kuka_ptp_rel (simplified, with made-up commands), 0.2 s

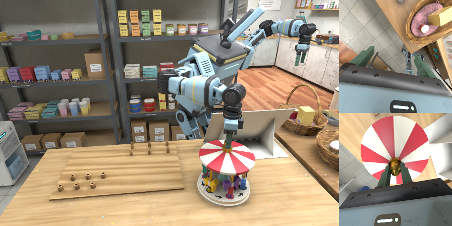R joints -38 104 63 87 -83 92 161, 462 -542 235, -1 0 -100, -49 87 0, 27. L joints 8 124 25 102 123 -89 24, 422 418 379, 0 0 -100, 0 -100 0, 110. Torso joints 437. Base. Camera 807 -1224 727, -63 64 -44, 72 69 -2

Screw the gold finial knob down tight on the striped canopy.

R: PTP_REL {A1 0.01, A2 0.02, A3 -0.02, A4 0.03, A5 -0.08, A6 0.00, A7 0.19}
R: GRIP(36.9)
